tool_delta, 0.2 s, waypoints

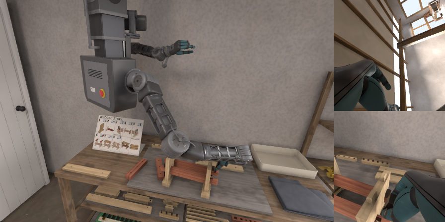R 320 631 817, -43 90 8, 31 6 95, 0, tips 15 34 124, 16 55 126, 7 45 62, -10 43 56. L 149 -9 1074, 100 0 3, -3 47 88, 22, tips 16 -21 124, 15 -72 125, 7 -43 74, -10 -40 66. Base. Camera 842, 1 34 94, 100 -4 0

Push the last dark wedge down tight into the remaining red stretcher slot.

R498498525500499500500t502512497i502487495
